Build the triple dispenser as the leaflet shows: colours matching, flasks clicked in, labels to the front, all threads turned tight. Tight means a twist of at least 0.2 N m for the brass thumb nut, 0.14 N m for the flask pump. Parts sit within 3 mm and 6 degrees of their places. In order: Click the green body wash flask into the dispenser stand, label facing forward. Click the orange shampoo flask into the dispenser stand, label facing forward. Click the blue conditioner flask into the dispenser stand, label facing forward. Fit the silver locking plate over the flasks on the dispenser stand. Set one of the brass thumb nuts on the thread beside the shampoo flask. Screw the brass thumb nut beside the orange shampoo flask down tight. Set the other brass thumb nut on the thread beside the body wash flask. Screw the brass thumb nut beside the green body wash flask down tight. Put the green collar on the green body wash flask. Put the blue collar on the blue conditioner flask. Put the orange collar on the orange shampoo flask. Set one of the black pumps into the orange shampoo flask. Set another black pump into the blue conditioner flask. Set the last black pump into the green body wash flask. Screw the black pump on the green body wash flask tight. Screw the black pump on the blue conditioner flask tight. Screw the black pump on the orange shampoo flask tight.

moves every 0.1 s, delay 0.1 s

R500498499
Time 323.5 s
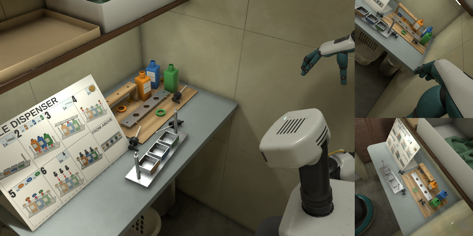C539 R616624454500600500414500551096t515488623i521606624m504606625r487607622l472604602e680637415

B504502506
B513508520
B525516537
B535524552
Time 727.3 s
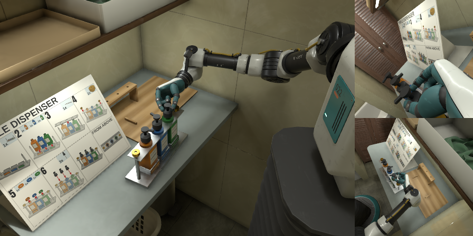C539 R494658459504524403400505497010t515529625i515563626m507544565r490541558l478541553e587628474

Rt500502500m499500504
Rm500500502r500500504l500500503
R501497501m500500502
R500496506m500500502r500500502l500500501
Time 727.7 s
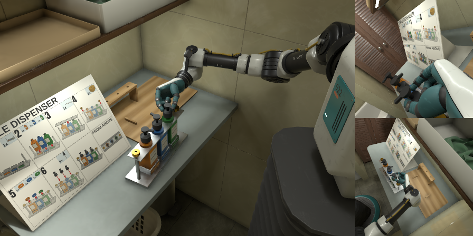C539 R494658459504524403400505497009t515530625i516564626m506544571r490541565l478539558e587628474

R500495511502499501500m500500502l501500501
R499495512503499503500m500500502
R500491512505498506500
R501486511507496510500
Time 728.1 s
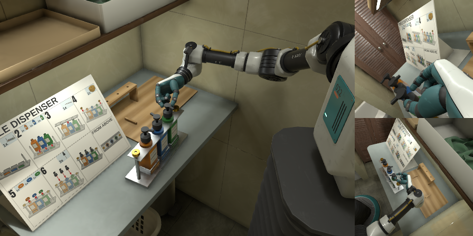C539 R494657464505527404400502496009t515530625i516564626m506544574r490541566l479539559e585626475

R503481509508494512500
R505478507508492513500
R505478506508492512500
R504483505506494510500
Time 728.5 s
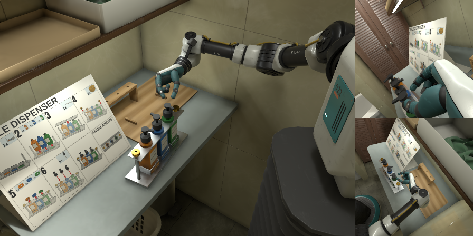C539 R495650468508539408402486486009t515530625i516564626m506544574r490541566l479539559e583622477

R503488502504496506500
hold
hold
hold
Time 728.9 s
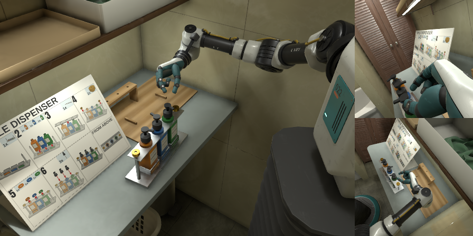C539 R496647470509544411404480480009t515530625i516564626m506544574r490541566l479539559e582620479

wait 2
Rt506502500i499506501m500500502
Rt530516496i499527500m499500516r500499507l500500502
Rt546534483i503552491m497531546r498512538l499501517
Rt542549467i508562477m496584541r493556553l491524541
Rt515554458i510548474m499602508r493599523l481566534
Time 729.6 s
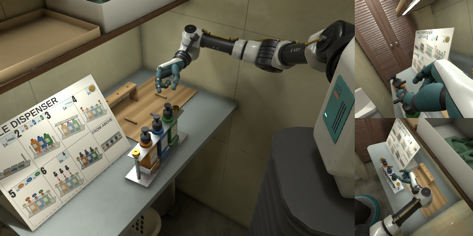C539 R496647470509544411404480480010t547545620i515593625m505547598r490539581l479538565e582620479

Rt494541466i508525482m501570483r495587490l481578505
Rt488520484i504508493r500536486l489549489
Rt493505497i500497504m501507493r500507494l499515491
Rt497492507i493474520m500478513r501489508l500502499
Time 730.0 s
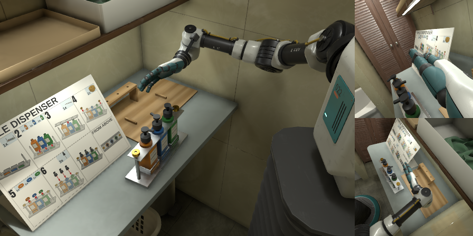C539 R496647470509544411404480480029t561601576i526641600m504648608r483638604l459615593e582620479

Rt493478512i490442528m499430516r502449515l502482510
Rt482464510i494422518m501403482r506412490l511440506
Rt470457499i498440505m503428454r506422458l517427476
Rt474465495m502470459r499461451l513450458
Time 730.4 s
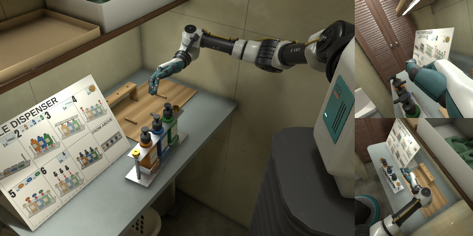C539 R496647470509544411404480480000t549580588i516583629m504574619r490579618l465588604e582620479

Rt483479496i500491498r500491473l508485468
Rt492492497i500496499m500499493r501499490l503499489
Ri501496499r501500495l501500495
R501498498502498502500
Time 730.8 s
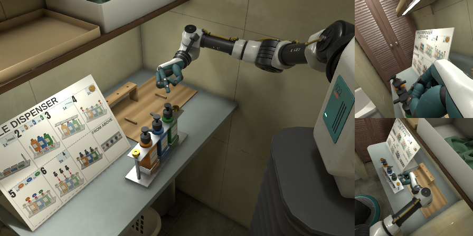C539 R496647470509544411404480480000t523545584i517551626m506544577r489539569l478539564e582620479

R502499496505496506500t499499498i500498499
R503499493508494509500
R504499492510491512500
R504499492511490513500t499500499i500499500
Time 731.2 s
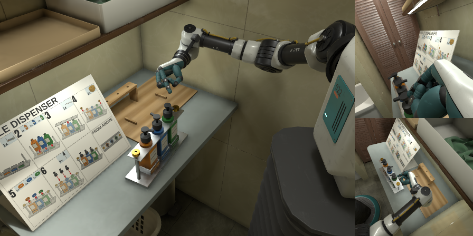C539 R496647469510550414407475474000t522544581i517548624m506544574r490540566l478539560e582620479

R504499491512490513500i500498500
R504499492511491512500i500500501
R504498493510491511500
R503498493509491511500
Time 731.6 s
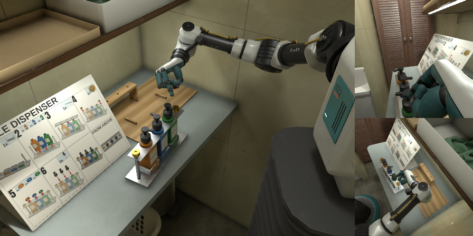C539 R498648466511564424416465458000t521544580i517547624m506544574r490540566l478539560e582620479

R503498493509491510500
R503499494508492509500
R502498494507493509500
R502498494506493508500
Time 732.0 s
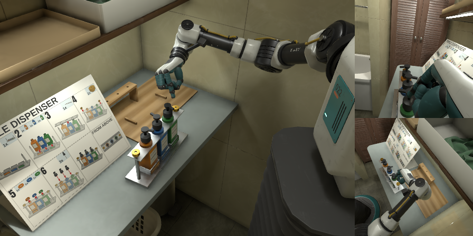C539 R499648464510576436430460441000t521544580i517547624m506544574r490540566l478539560e582620479

R502498494506493507500
R502499495506494507500
R502499495505495507500
R502498496504495506500
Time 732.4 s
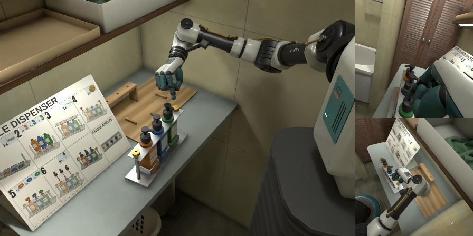C539 R499649463507582444440458431000t521544580i517547624m506544574r490540566l478539560e582620478

R502498496504496505500
R501498496504496505500
R501499496504496505500
R501498496504496505500
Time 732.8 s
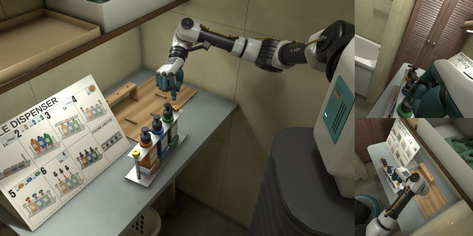C539 R500649462503586449448458425000t521544580i517547624m506544574r490540566l478539560e582620479

R502499496504496504500
R502499496504495504500
R501499496504495505500
R501498496504496505500
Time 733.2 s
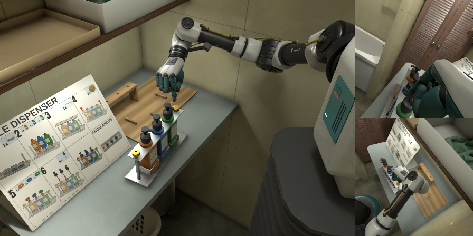C539 R500649461501589455456459420000t521544580i517547624m506544574r490540566l478539560e582620479

R501498497504496505500
R501498497504496505500
R501499497503496505500
R502499497503496504500
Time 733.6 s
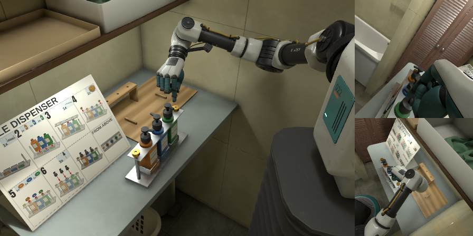C539 R500649460497591460464461415000t521544580i517547624m506544574r490540566l478539560e583620479

R501499497504496504500
R501498497505496505500
R501498498504496505500
R501498498503497504500
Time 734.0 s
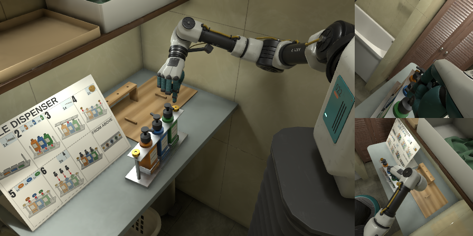C539 R500649460493593464472464411000t521544580i517547624m506544574r490540566l478539560e583620479

hold
hold
R500500499
R500505499500500499500
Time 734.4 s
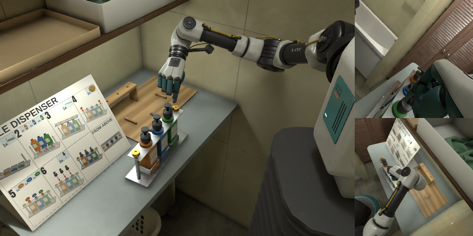C539 R500649460490594467475465409000t521544580i517547624m506544574r490540566l478539560e583619479

R500510499
R500511499
R501508499
R501504498
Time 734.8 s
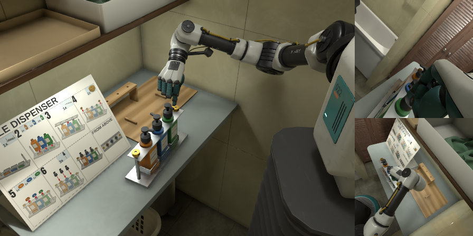C539 R500653460491594467475465410000t521544580i517547624m506544574r490540566l478539560e583622478

R500501497
R499499489
R497498481
R490498479501500500500
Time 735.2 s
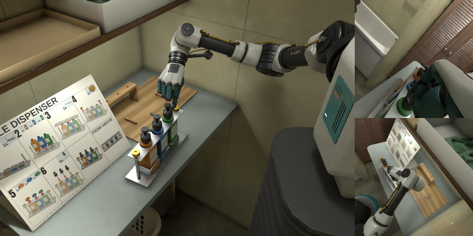C539 R499655458491594467475465410000t521544580i517547624m506544574r490540566l478539560e583623477

R483499483
R478499491
R478499500i499503501
R481499509
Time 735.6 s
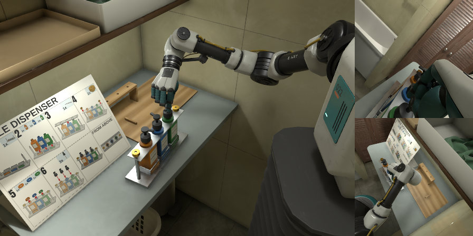C539 R494655452491594467475466409000t521544580i518546624m506544574r490540566l478539560e576628471

R486499516i499503501
R495499521
R504499522
R513498518i500499500
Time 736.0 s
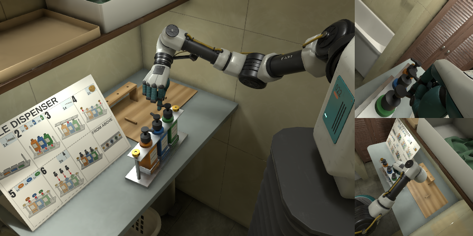C539 R487655457492594467475466409000t521544580i517550625m506544574r490540566l478539560e567627468

R520498512i500497499
R523499504
R523499495
R519499486
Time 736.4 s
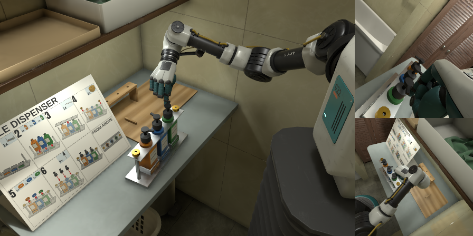C539 R494655464491594467475466409000t521544580i517551625m506544574r490540566l478539560e574624473

R514498479i500497499
R504498476i500498499
R496499476
R486499480i500501500
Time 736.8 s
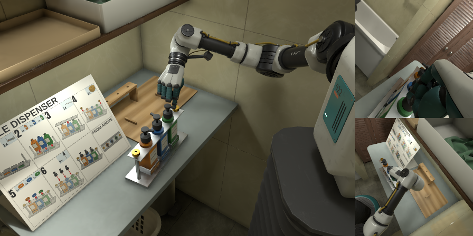C539 R499655457491594468475466409000t521544580i518544623m506544574r490540566l478539560e583624476

R480499487
R477499497
R478499506i499503502
R484499513i499503502
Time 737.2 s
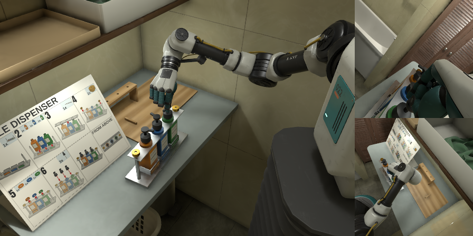C539 R492656452491594467475466409000t521544580i518543622m506544574r490540566l478539560e574629470

R491499519
R500499522i500502501
R508499521
R517499515
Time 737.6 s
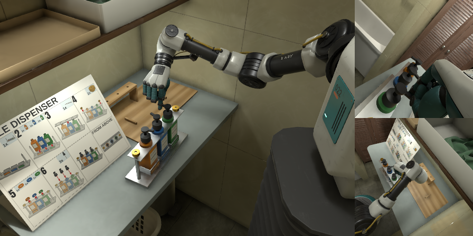C539 R488656460491594467475466409000t521544580i517548625m506544574r490540566l478539560e567627468

R522499508
R524498498i500499499
R522498490i500499499
R517498482i499501500
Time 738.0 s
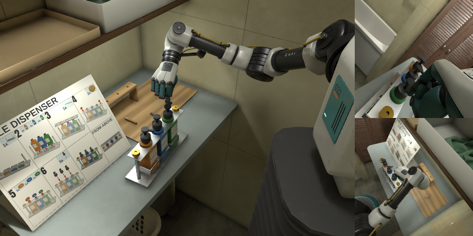C539 R495656464491594467475466409000t521544580i517551625m506544574r490540566l478539560e576624474

R509499476i499504502
R499499475i500499500
R490499478
R482499485i499500500
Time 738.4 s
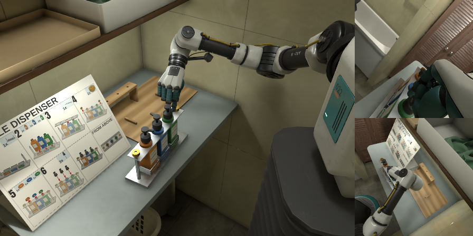C539 R499656456491594468475466409000t521544580i517549625m506544574r490540566l478539560e582625475

R478499492i499502500
R477499502i500501500
R480499510
R488499517i500499500
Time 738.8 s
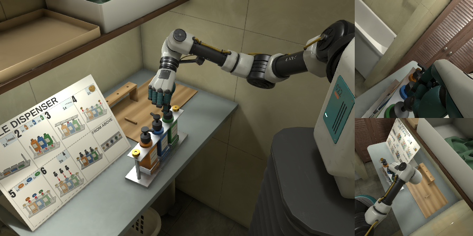C539 R492656452491594467475466409000t521544580i517546624m506544574r490540566l478539560e573629469

R496499520i499501500
R505499521i500499500
R513498519i500498499
R520499512i501492497
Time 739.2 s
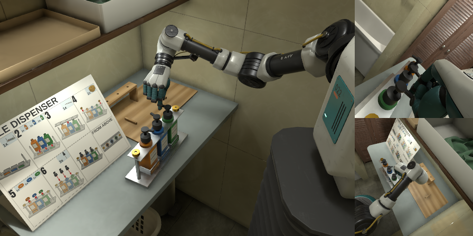C539 R488657461491594467475466409000t521544580i517550625m506544574r490540566l478539560e567626469

R524499503i502491496
R523498493i501495498
R519498486i501496498
R512498484i500496499
